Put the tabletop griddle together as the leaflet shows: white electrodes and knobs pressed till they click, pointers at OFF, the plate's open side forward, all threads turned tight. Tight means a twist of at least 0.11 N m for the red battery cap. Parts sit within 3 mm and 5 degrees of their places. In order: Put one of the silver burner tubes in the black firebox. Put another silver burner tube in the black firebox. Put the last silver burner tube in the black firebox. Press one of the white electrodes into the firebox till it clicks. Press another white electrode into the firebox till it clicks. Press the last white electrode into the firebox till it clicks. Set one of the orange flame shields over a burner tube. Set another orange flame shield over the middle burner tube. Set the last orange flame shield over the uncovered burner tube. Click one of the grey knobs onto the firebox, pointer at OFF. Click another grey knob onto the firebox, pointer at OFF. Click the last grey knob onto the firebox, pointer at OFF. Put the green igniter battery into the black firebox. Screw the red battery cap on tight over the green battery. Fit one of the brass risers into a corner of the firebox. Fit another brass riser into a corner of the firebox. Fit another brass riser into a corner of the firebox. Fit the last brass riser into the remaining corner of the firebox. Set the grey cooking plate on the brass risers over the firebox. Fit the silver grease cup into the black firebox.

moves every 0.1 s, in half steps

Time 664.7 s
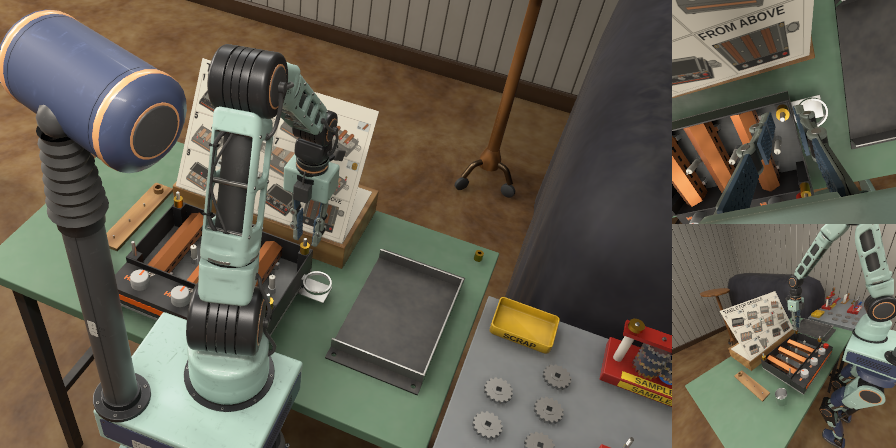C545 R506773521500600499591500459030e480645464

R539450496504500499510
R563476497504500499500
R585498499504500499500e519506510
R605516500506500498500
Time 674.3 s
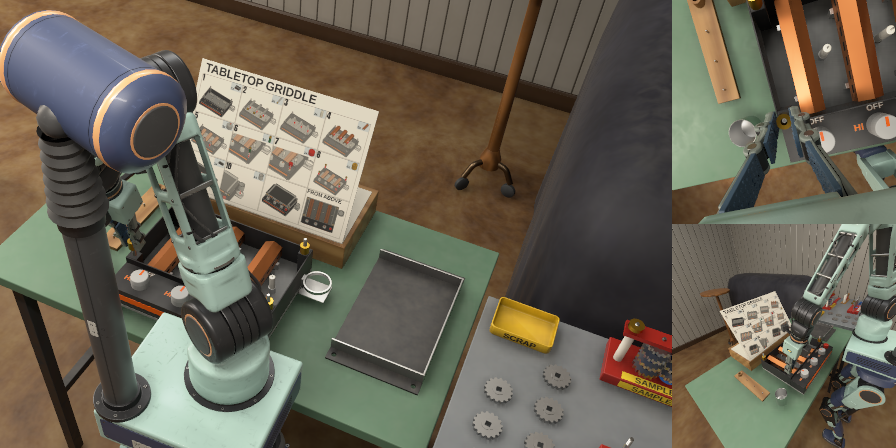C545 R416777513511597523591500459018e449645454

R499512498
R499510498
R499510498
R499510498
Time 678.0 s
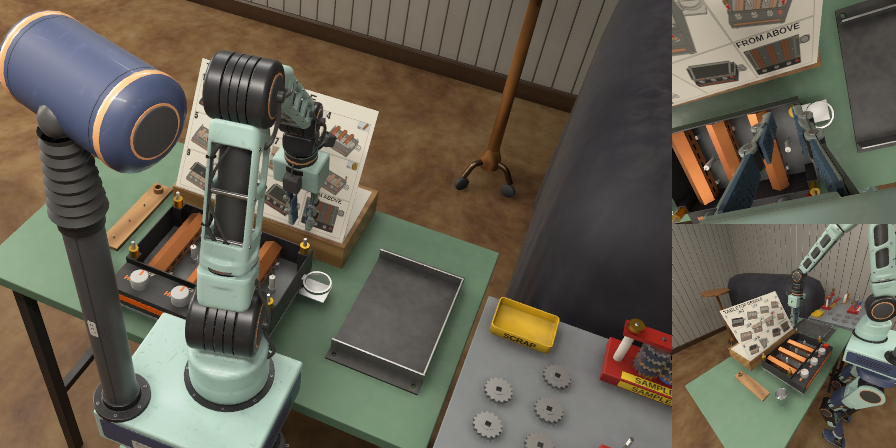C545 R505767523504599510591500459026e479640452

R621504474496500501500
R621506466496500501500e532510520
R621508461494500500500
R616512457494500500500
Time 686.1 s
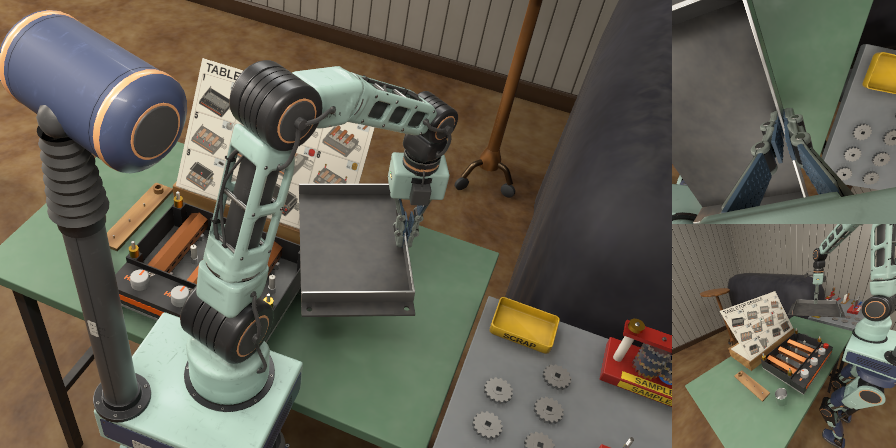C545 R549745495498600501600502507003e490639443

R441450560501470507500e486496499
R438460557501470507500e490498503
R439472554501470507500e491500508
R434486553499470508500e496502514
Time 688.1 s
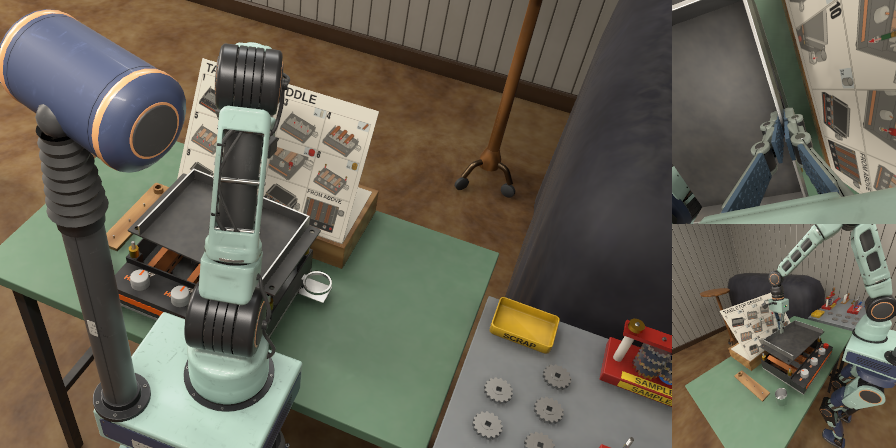C545 R473767539497600498543503590003e480647467

R473516505495492504500e500518531
R487508500495496504500e502514524
Re504512517
R502496496
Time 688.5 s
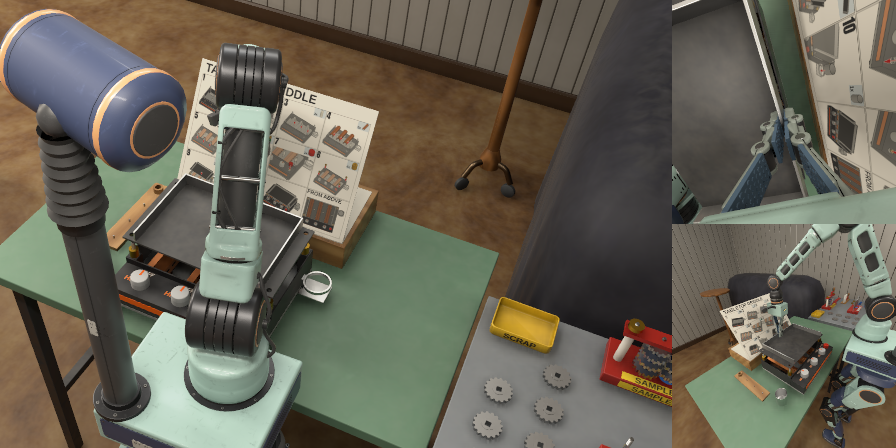C545 R470770540497600499540502591003e479648470

R502494496491500502500
R500492497490500501500
R500492500490500501500
hold
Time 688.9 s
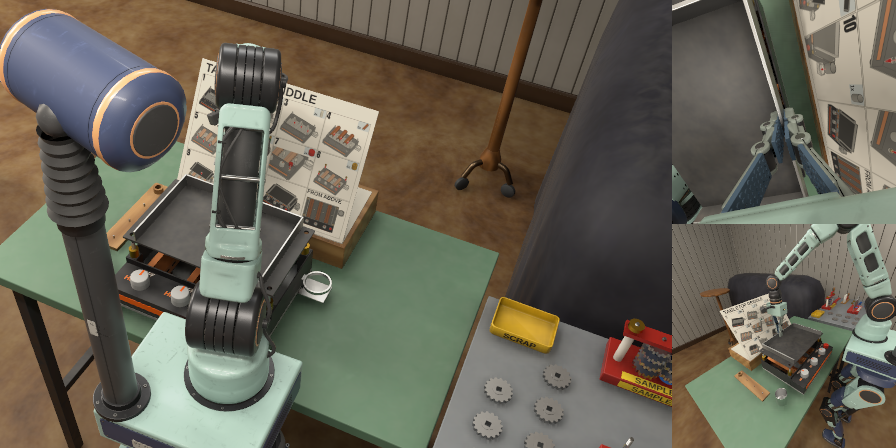C545 R470770540498600496540504591003e479649471

R500494497491500502500
hold
hold
hold
R499496498
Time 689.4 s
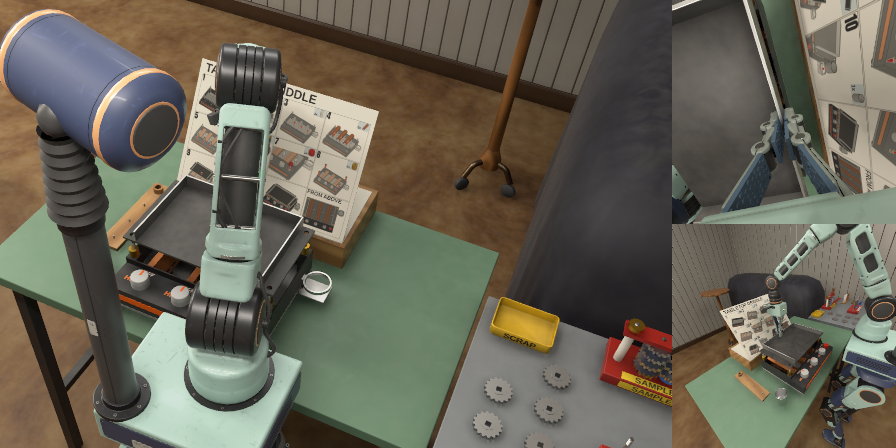C545 R470770539498600496540505591003e479649472

R496500498494502500500
R496504498
R499504498
R500504497
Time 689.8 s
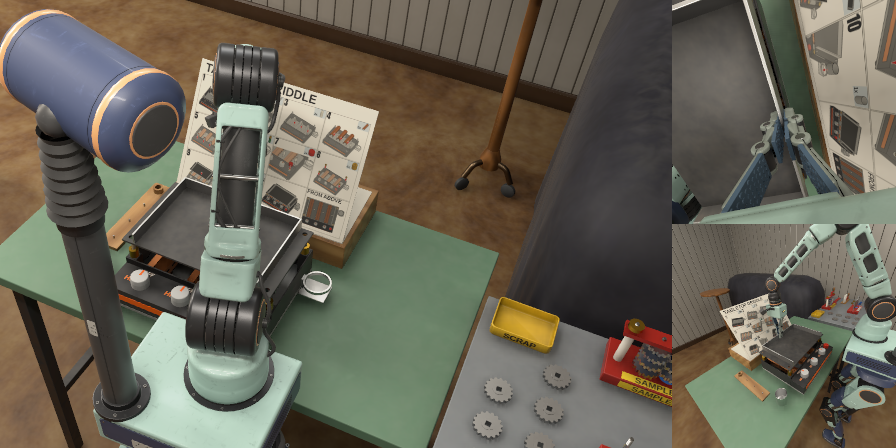C545 R470771540499600496541504591003e478650473

R500504497
R500504497
R502504499
R500504497
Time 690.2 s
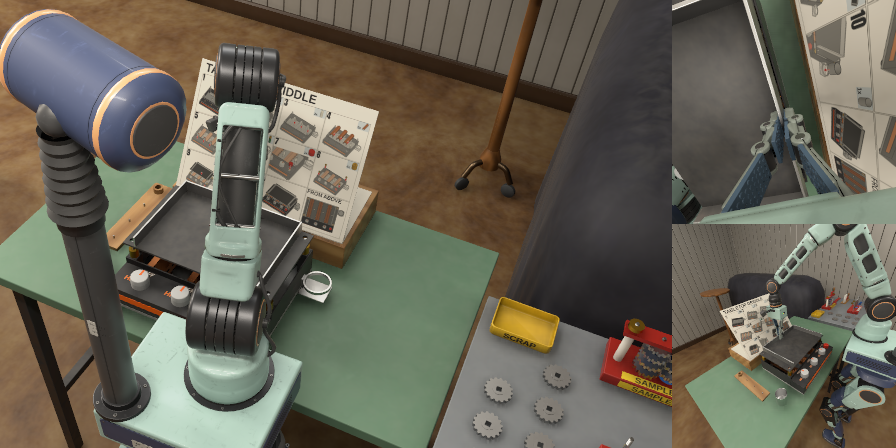C545 R470774539499600496541504591003e478650474

R499504498
R499504498
R499504498
R500504497
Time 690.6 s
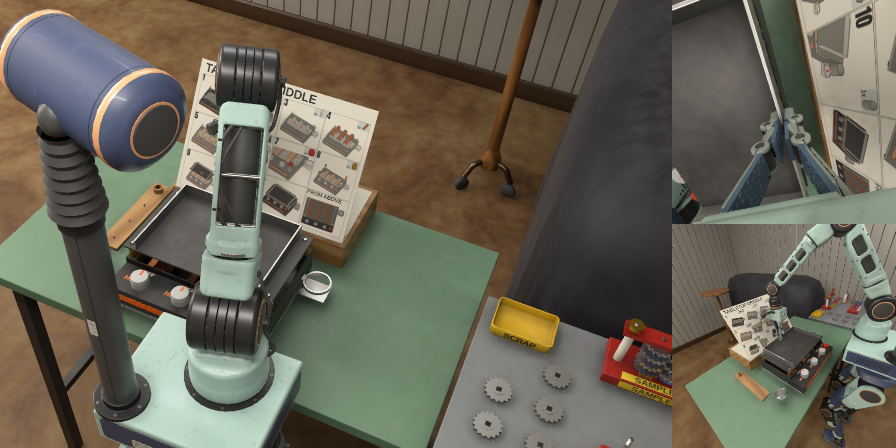C545 R470776539499600496541505591003e478651475

R500504497
R502504499
R500504500
R499502498
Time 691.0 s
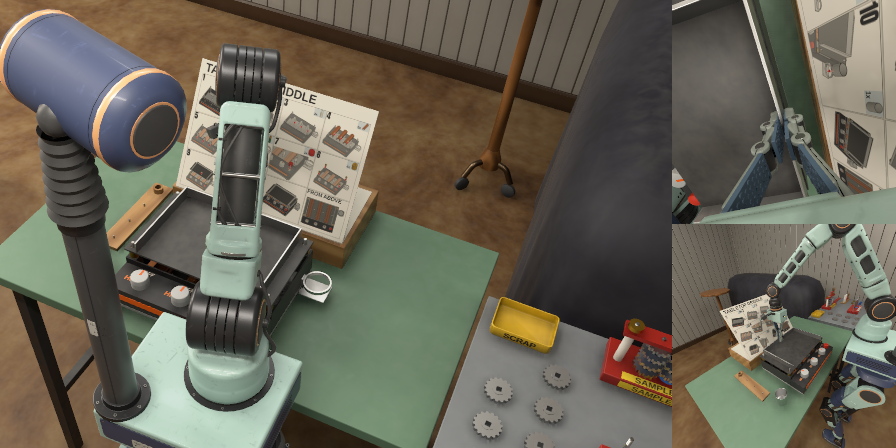C545 R470778539499600496541504591003e479652476

hold
hold
R500494500
hold
hold
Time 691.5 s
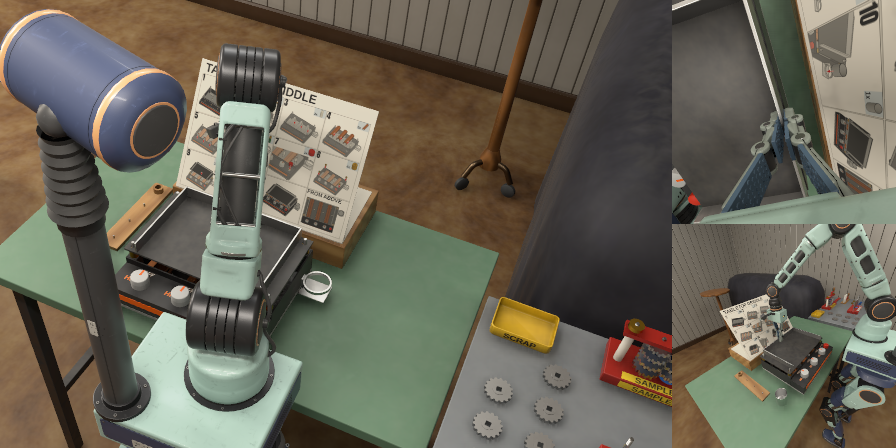C545 R470778540499600496541504591003e479652476

hold
R500500500500500500520
hold
hold
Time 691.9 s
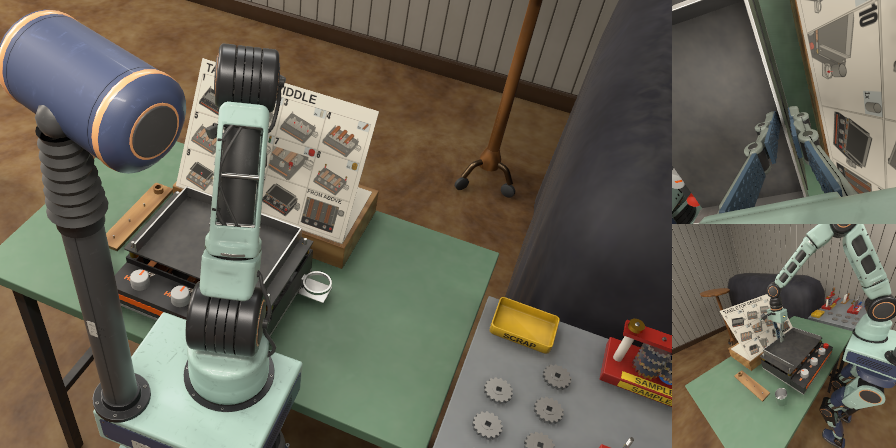C545 R470778540499600497541503591022e478652476

hold
hold
hold
R499496496
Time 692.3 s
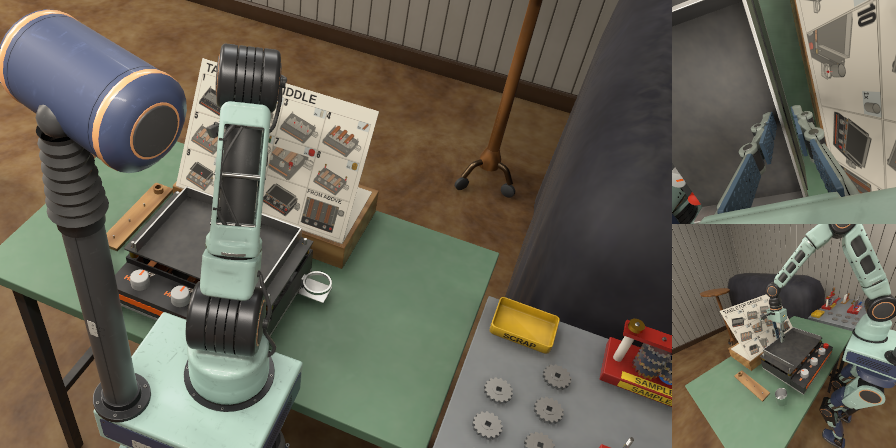C545 R470778540499600496541504591026e479652476

R499486496
R494462500
R486440502
R467434501
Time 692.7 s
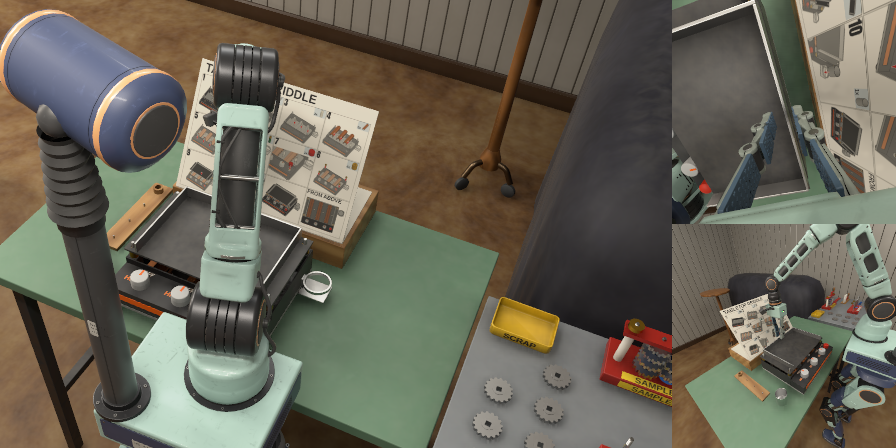C545 R468768539499600496541504591026e478649472

R449442501502500499540
R425462501502500499540
R405480496500500500540
R390492493500500500537
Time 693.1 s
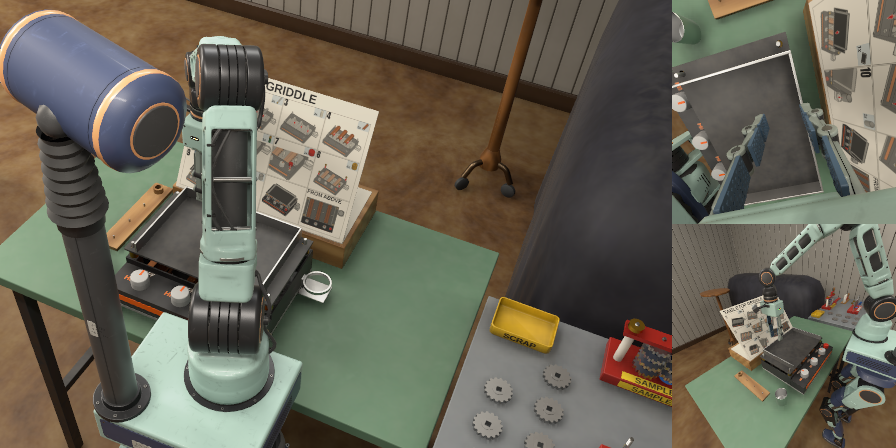C545 R451761539500600497541503591054e473647469

R382500487
R380506476502500499500
R382514469
R384528462503498500500
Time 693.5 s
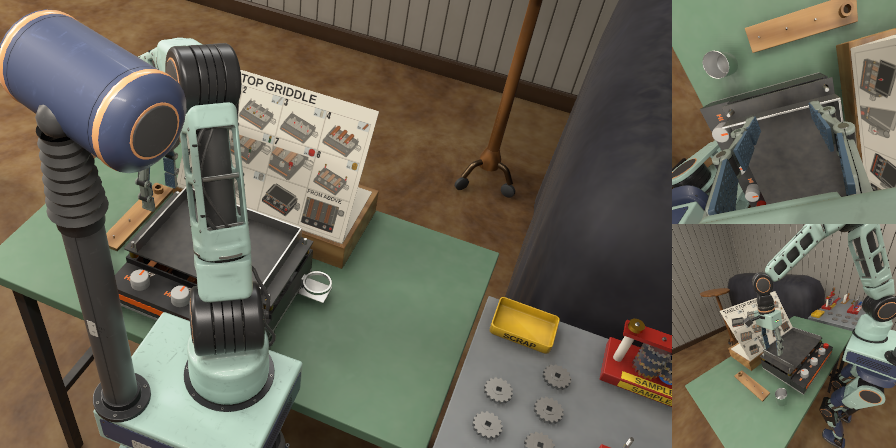C545 R425763534501600498541502591072e463649470

R387542456
R395558450
R402566449501500502500
R420562452
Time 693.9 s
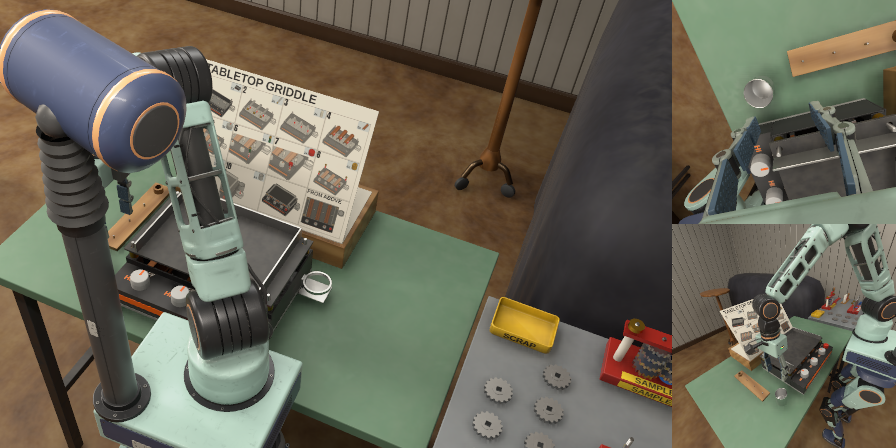C545 R403776523501600499540501591072e452653473

R437552459501500502500
R461534473
R477520482
R491508492
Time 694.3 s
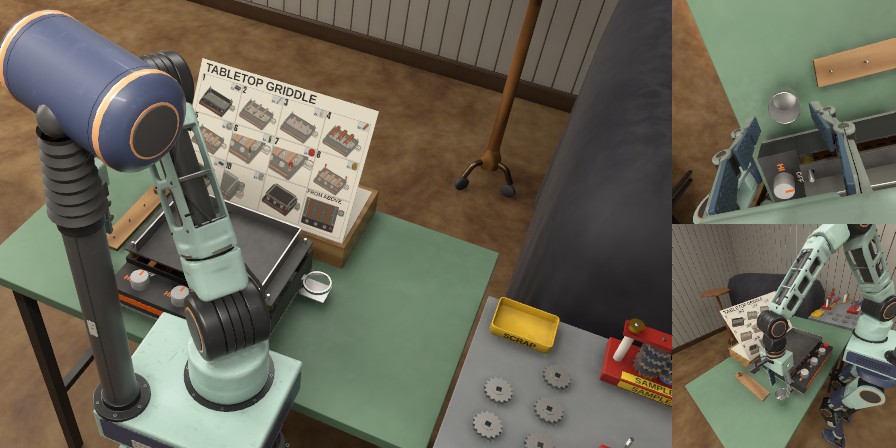C545 R395783518501600500540500591072e445656474

R497502497
R500500500500500500500
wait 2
R500504500
R500510500
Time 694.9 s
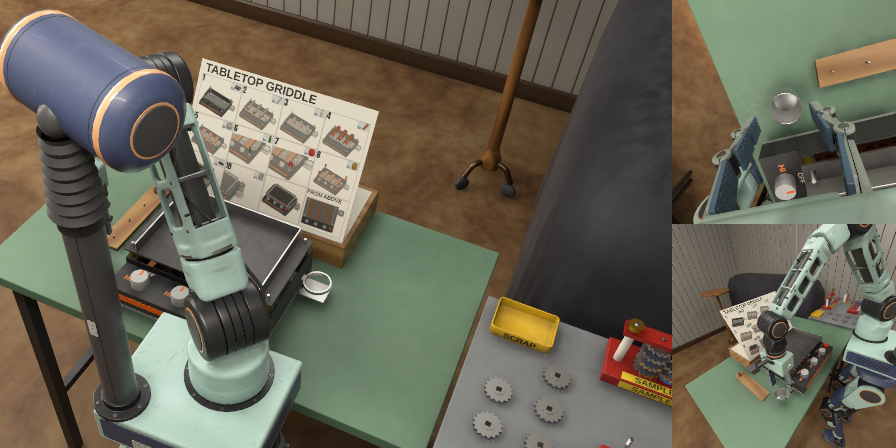C545 R395783518501600500540500591072e444657475

R501520502
R501530502
R498540501
R498544501
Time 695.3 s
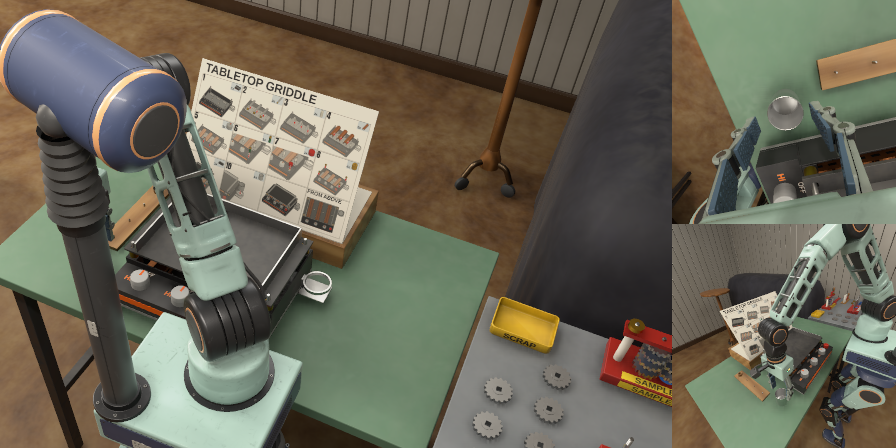C545 R395789518501600499540500591072e442660477

R500540500
R500532500501500502475
R500522500
R500514500
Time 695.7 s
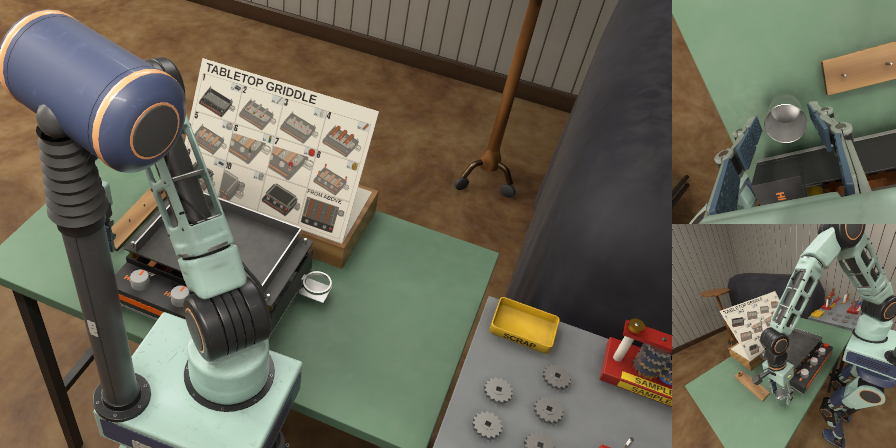C545 R395796518501600500540500591063e440663480

hold
R500502500
hold
R500502500500500500495
hold
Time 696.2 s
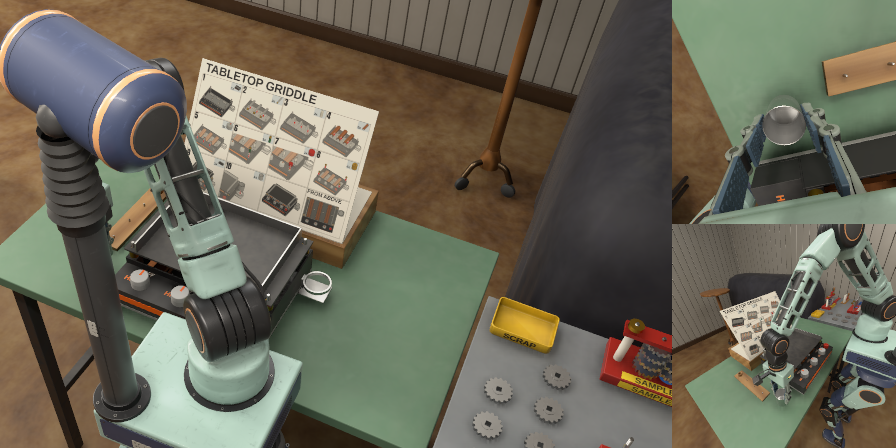C545 R395797518501600500540500591050e440663480

hold
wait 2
R500492500
R500478500
R500452500
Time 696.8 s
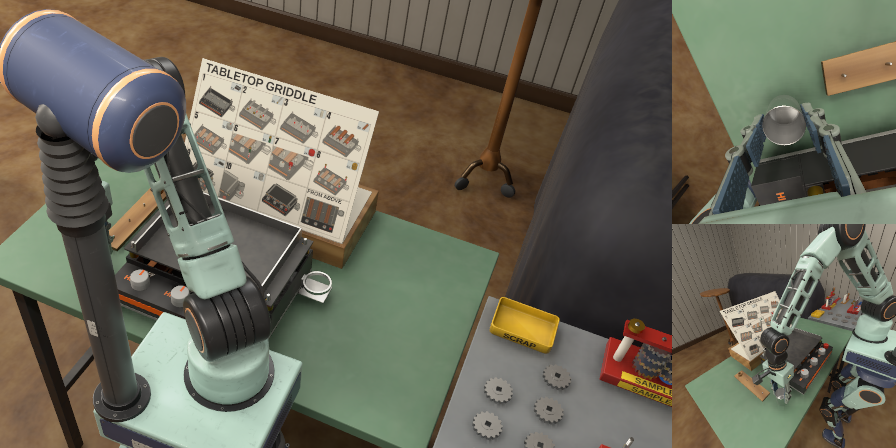C545 R395795518501600500540500591050e441662479

R501432502
R503420503
R507412505
R520408514499500498500
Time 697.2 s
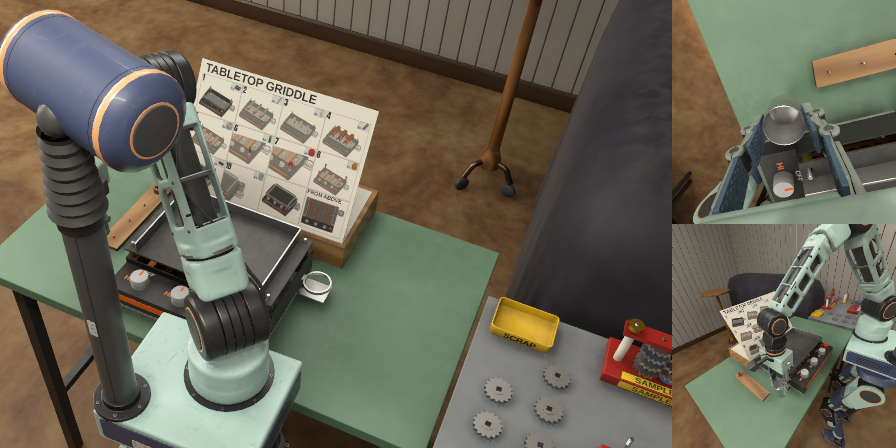C545 R396778519500600500540499591050e446655473

R536412524
R561418538
R581426547
R599444552
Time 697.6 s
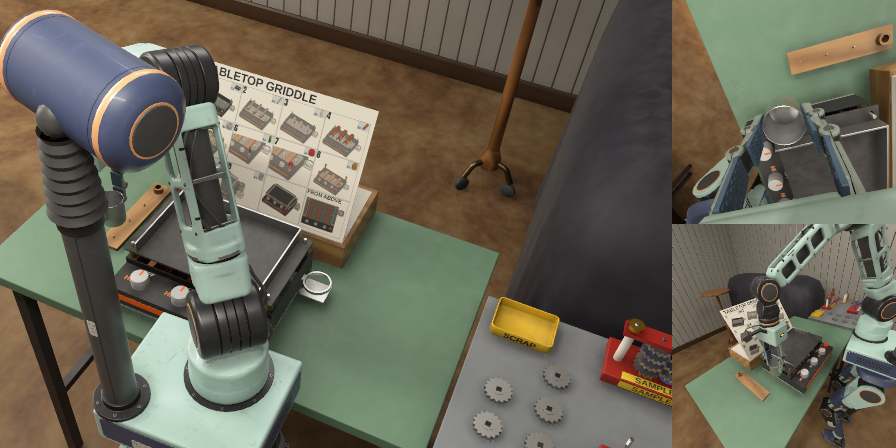C545 R408760526500600500540500591050e456648467

R609466552
R615484547
R622496539
R624500526
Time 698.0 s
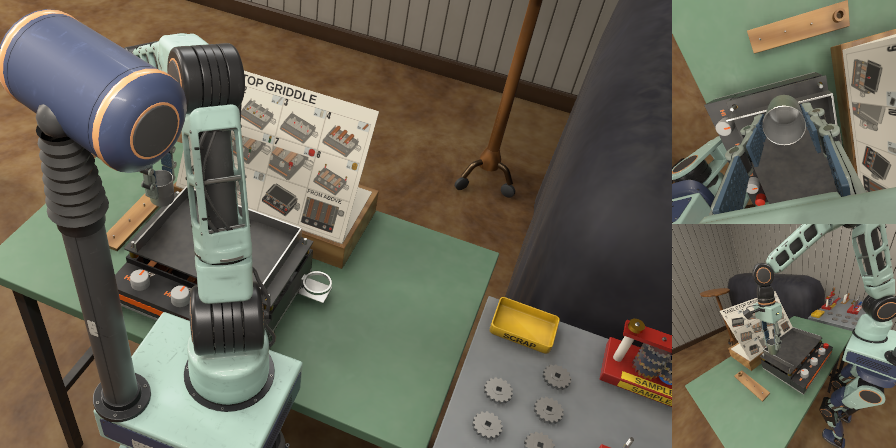C545 R432756536500600499540500591050e466646466

R625500515
R626500504
R625500494
R622500481
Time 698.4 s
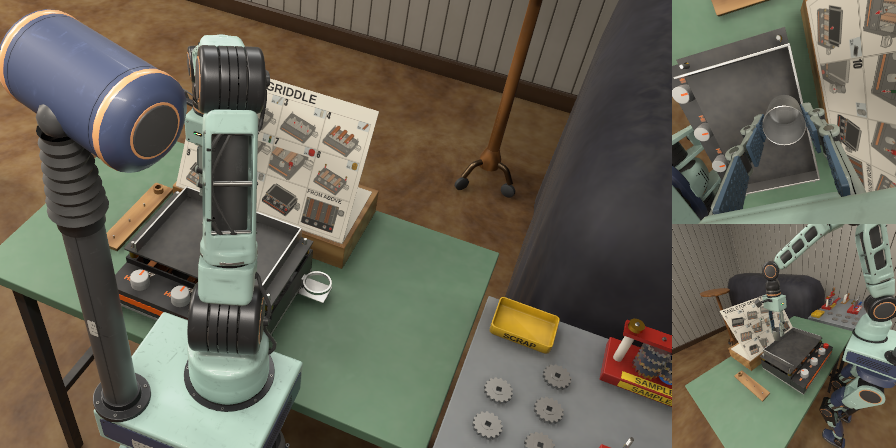C545 R459756537500600499540500591050e474644462

R620498469
R617500456
R614500449
R610500438
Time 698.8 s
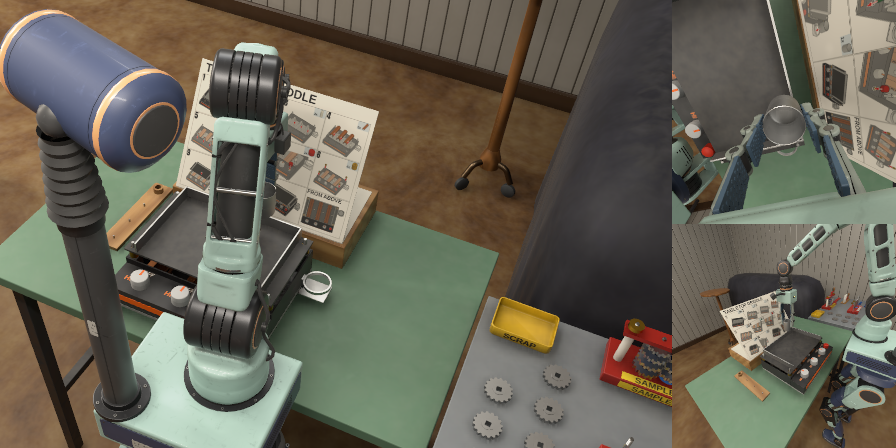C545 R485756528500600500540500591050e480641454

R602500435
R592502433
R582506433
R563518444
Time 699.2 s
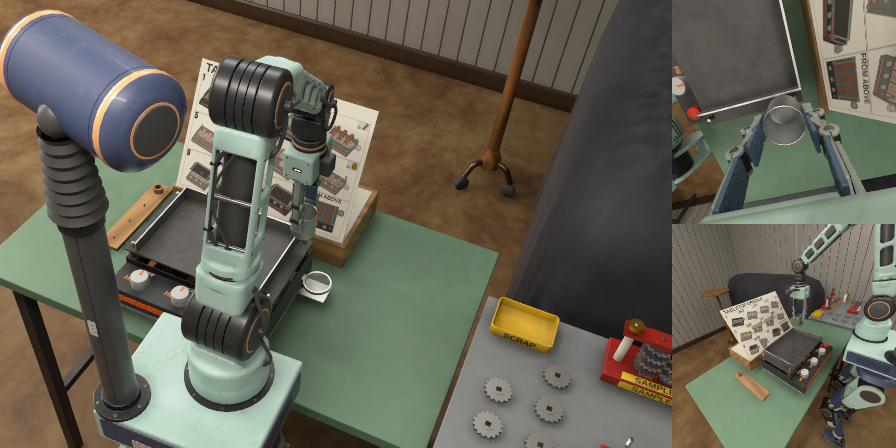C545 R505757514499600500540500591050e482638445

R545532460
R525552477
R512566487
R503574495e516514547
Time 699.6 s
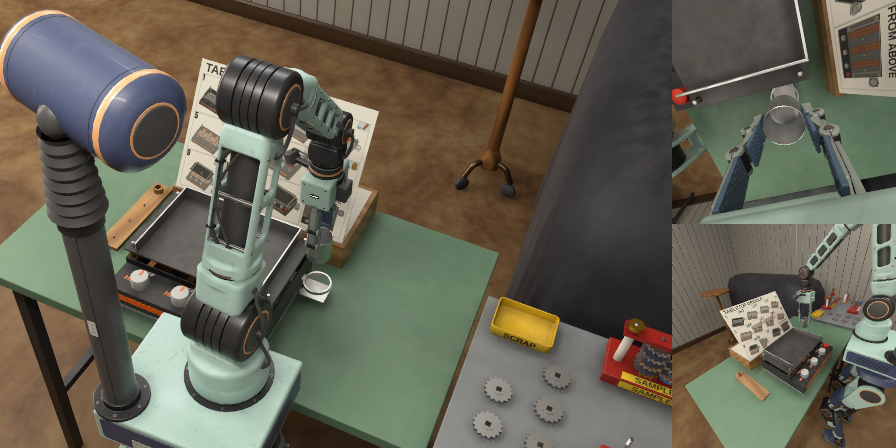C545 R511767507500600499540501591050e485639448

R500574500
R498566501
R500554500
R500538500
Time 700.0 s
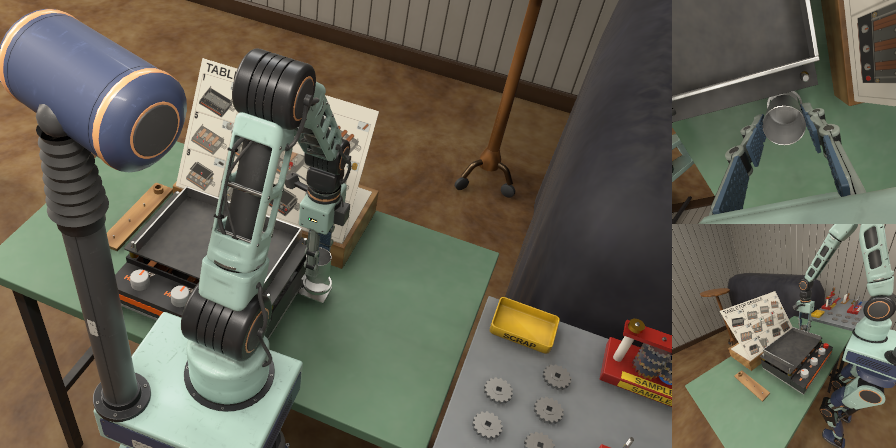C545 R511782507500600499541501591050e489643458

R500522500
R500508500
R500502500
hold
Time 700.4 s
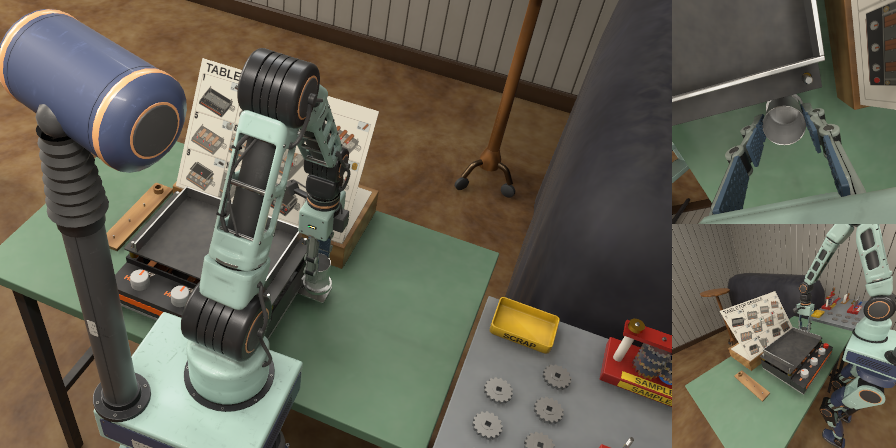C545 R511785507500600499541500591050e490644460

hold
hold
R502504499
R503508500
R503510500
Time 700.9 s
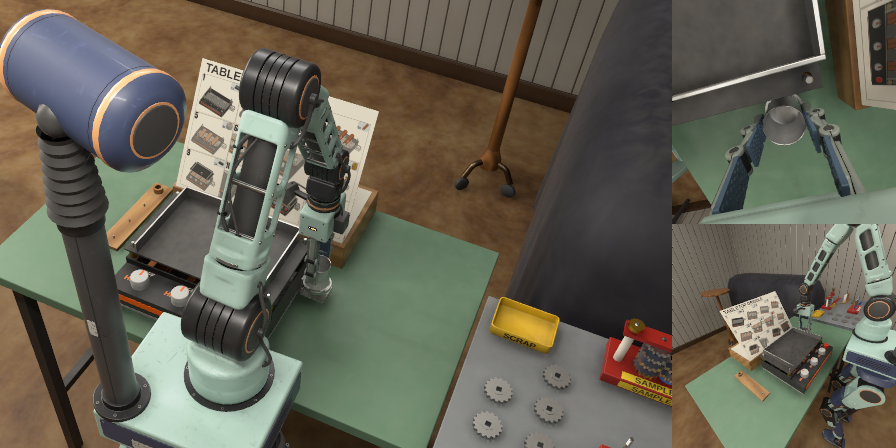C545 R512786507500600499541500591050e491645461

R502510499
R500510500501500502500
R500510500
R500510500
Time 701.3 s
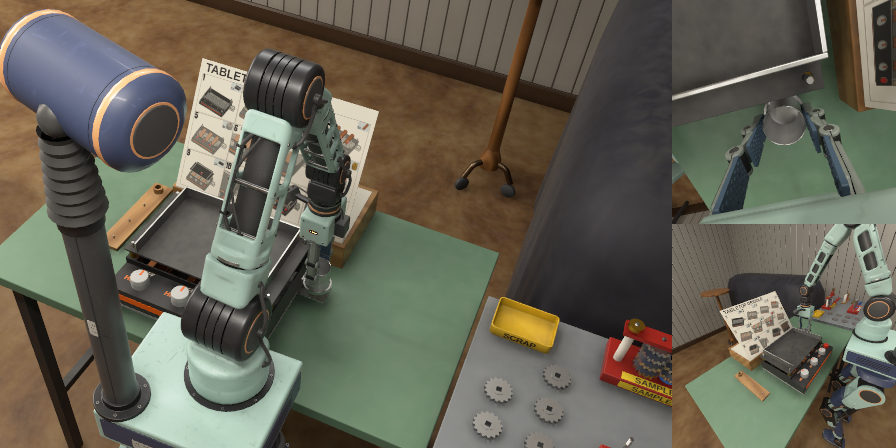C545 R512788507499600500541500591050e492646462

R499510498
R500510500
R500510500
R500510500
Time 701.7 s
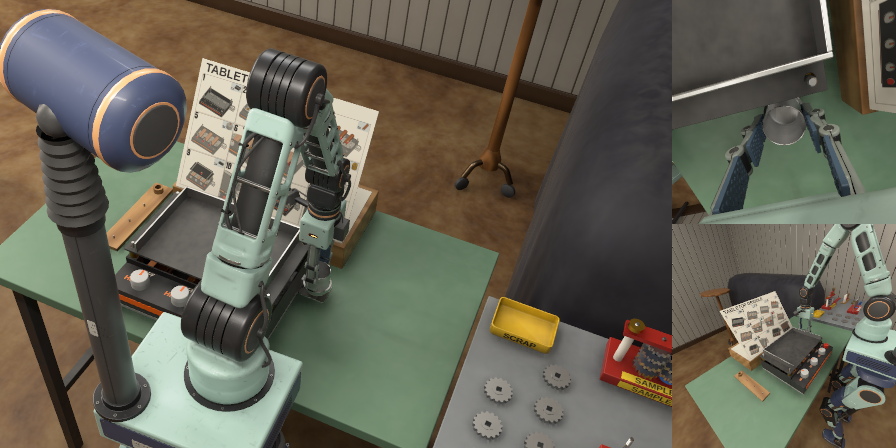C545 R512790507499600500541500591050e493647464

R500510500
R500510500
R500510500
hold
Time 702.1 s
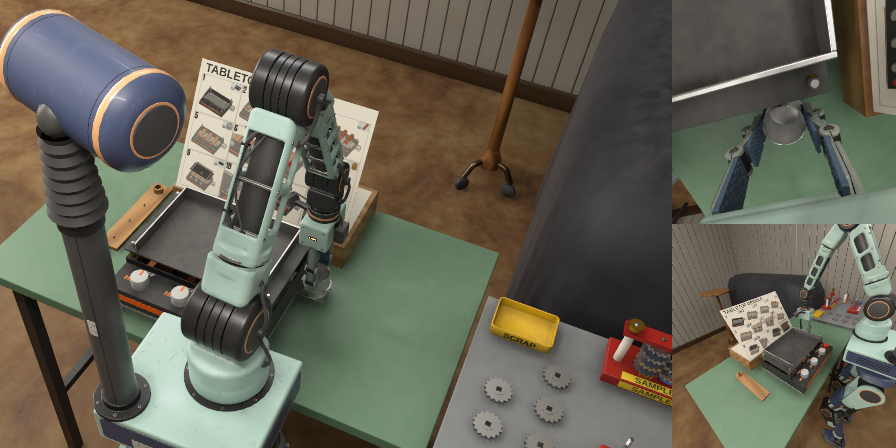C545 R512792507499600500541500591050e494648466

R500500500
hold
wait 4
R500500500500500500512
hold
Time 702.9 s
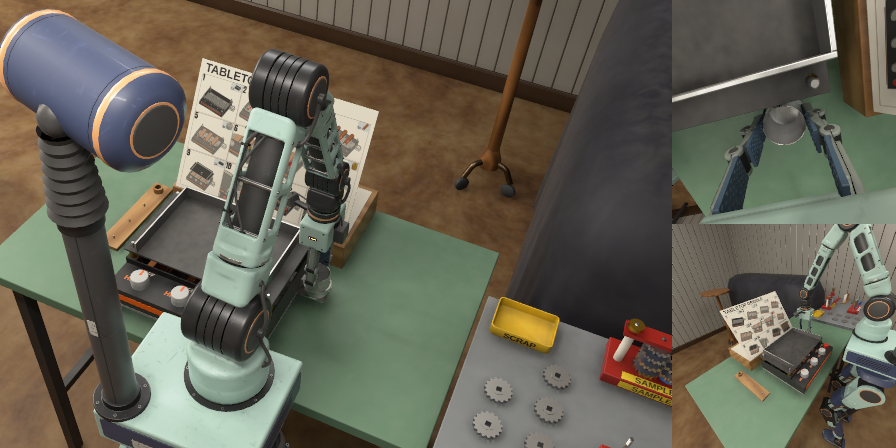C545 R512792507499600500541500591055e494648466

hold
hold
R500498500500500500538
R500488500
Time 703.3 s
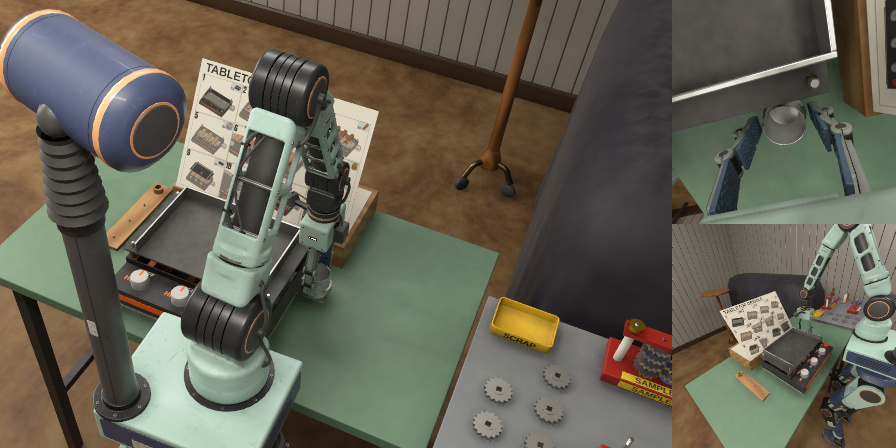C545 R512792507499600500541500591073e494648465

R500474500
R499450498
R499428498
R496412493
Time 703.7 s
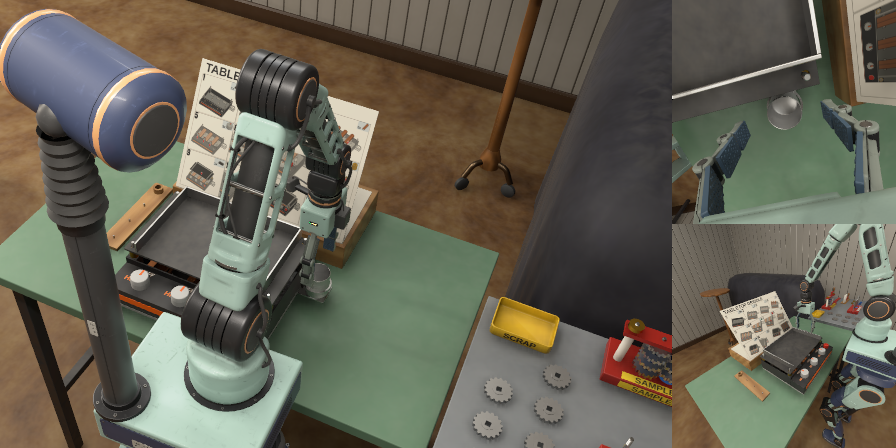C545 R511780507500600500541500591100e490643458

R493408485
R489406478
R488406473
R488412473
